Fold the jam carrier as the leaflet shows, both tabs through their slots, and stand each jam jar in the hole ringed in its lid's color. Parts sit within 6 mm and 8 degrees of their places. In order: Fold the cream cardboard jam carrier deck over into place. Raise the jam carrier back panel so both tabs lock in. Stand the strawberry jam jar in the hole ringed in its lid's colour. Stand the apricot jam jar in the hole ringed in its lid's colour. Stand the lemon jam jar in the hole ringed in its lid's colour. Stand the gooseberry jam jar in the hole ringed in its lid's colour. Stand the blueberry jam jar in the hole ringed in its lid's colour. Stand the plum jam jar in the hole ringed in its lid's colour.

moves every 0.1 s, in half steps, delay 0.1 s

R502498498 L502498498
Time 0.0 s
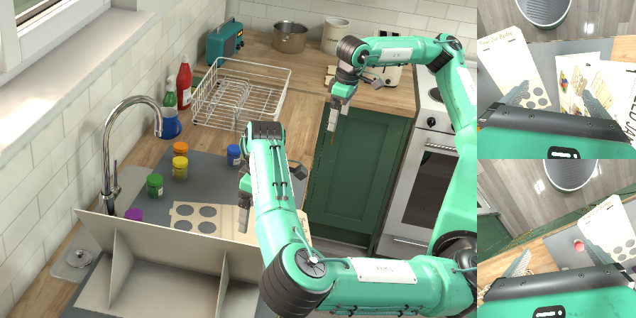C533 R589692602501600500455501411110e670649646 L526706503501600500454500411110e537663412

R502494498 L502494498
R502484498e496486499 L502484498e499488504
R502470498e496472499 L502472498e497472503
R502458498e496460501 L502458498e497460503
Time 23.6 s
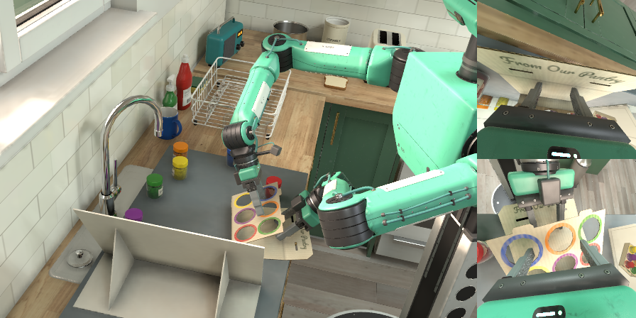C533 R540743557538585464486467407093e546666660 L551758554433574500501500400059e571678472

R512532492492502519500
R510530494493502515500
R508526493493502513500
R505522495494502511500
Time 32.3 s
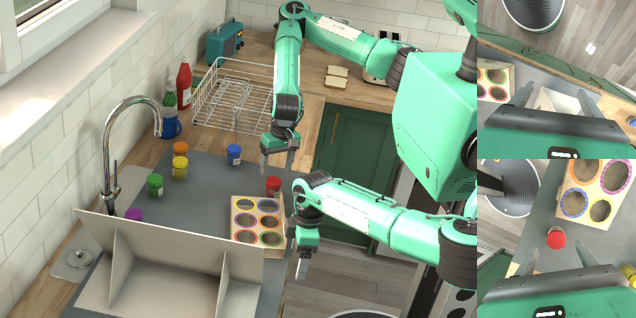C533 R549736596500600500410500457076e559645682 L555728490500600500501500400090e608646418

R502500500 L504498501
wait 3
R502514500
R504532499
R504542499
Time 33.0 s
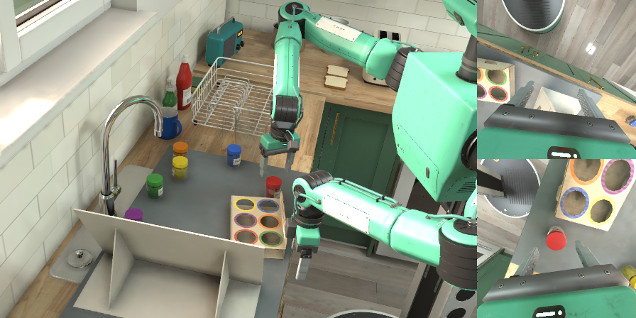C533 R549738596500600500410500457076e558646682 L555728490500600500501500400090e608646418

R502546498
R502542500
R502534500
R502518500
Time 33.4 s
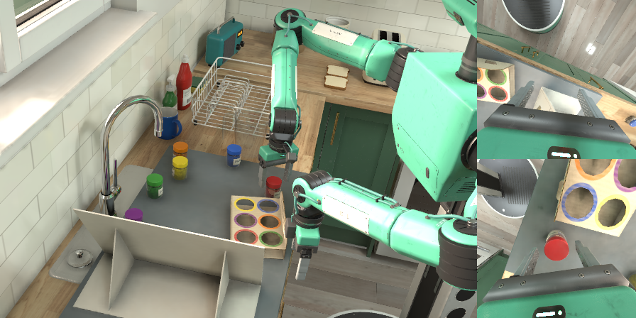C533 R549748596500600500410500457076e557651680 L555728490500600500501500400090e608646418

R502506500
hold
R502498498500500500460
hold
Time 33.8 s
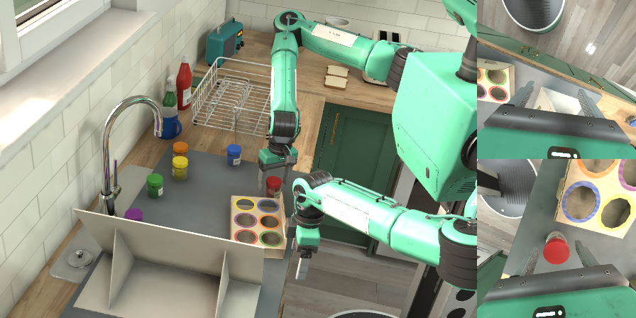C533 R550750596500600500410500457072e556653679 L555728490500600500501500400090e608646418

R502498500
hold
R502494500
R502478500
R500456498500498500500e502472500
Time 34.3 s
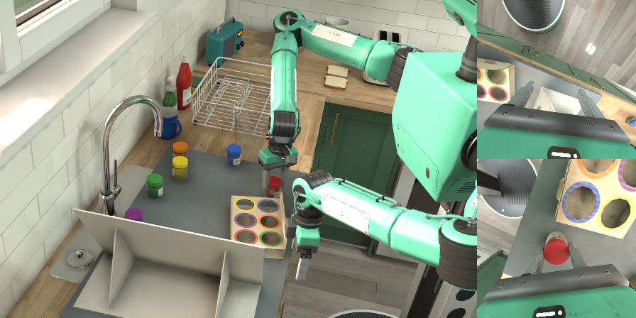C533 R550749595500600500410500457047e556652680 L555728490500600500501500400090e608646418

R487440483500488500500
R470432467500476500500
R457438454500468500500
R450444448500466502500
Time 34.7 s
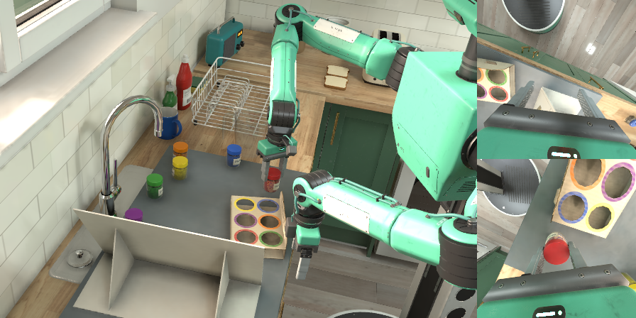C533 R546738592500600500414500449047e555646678 L556728491500600500501500400090e608646418

R450450446500464502500
R452452447500464500500
R457456446500464500500e476476442
R461462442500464502500e476482440
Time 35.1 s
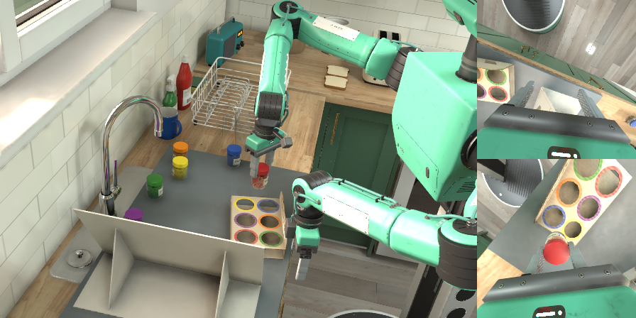C533 R534727579500600500433500426047e549640665 L555728490500600500501500400090e608646418

R469470436500462502500e475490435
R476478433500462500500
R482488431500462500500
R489496426500464502500
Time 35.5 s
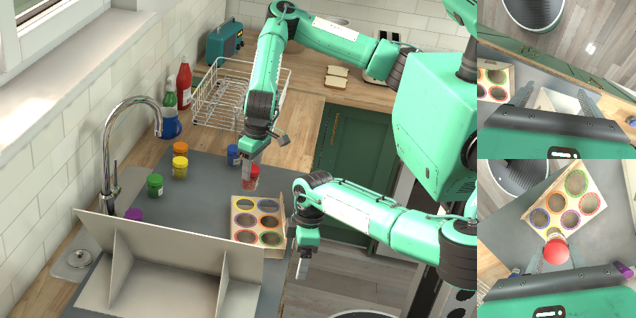C533 R528722567500600500453500412047e546638655 L555728490500600500501500400090e608646418

R499504420500464502500
R503510419500464502500
R508516418500462500500
R509520420500464500500e487522417
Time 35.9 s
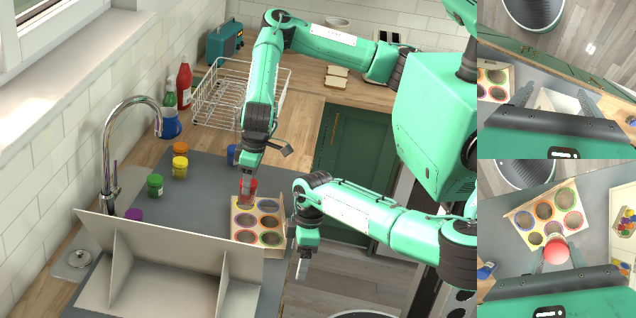C533 R526723551500600500478500402047e541641639 L555728490500600500501500400090e608646418

R508534436500472502500e491522427
R505550456500482502500
R504554480498490500500
R503546497
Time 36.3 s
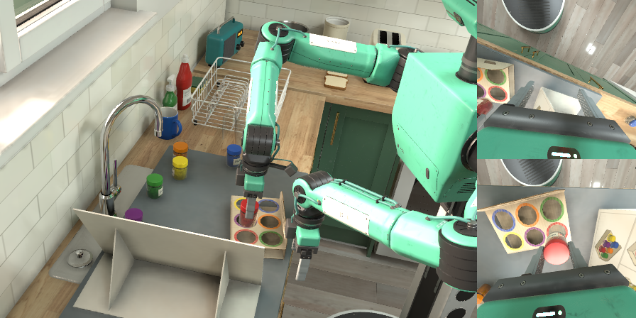C533 R527731536500600501499501400047e539645625 L555728490500600500501500400090e608646418

R501526504
hold
hold
hold
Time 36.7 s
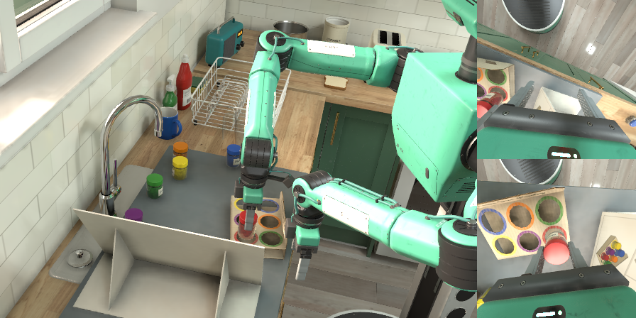C533 R528738535500600500501500400047e539650623 L555728490500600500501500400090e608646418

hold
hold
R501496504
R501496504
R501496504
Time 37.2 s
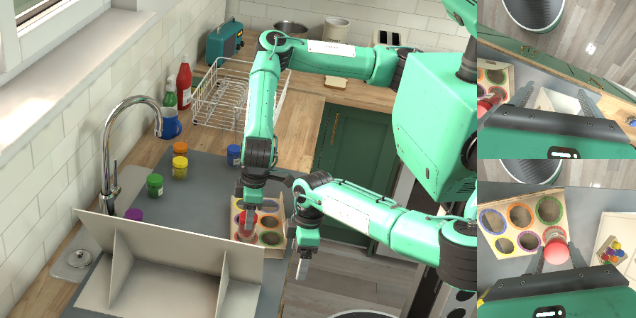C533 R528737536500600500501500400047e539650623 L555728490500600500501500400090e608646418

hold
hold
R503510505
R504524509
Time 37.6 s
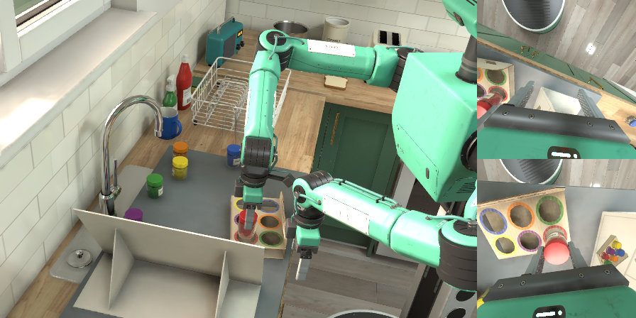C533 R527737536500600500501500400047e539650624 L555728490500600500501500400090e608646418

R504534509
R503536505
R502536502
R502534500500500502510
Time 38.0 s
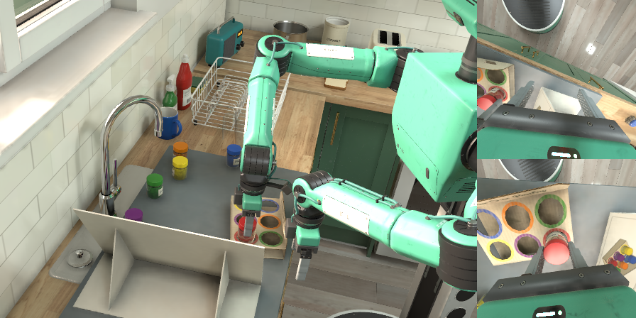C533 R528746537500600500501500400047e538655623 L555728490500600500501500400090e608646418

R504520501
R502504502
R502498502500500500500
R502494502
R502476502
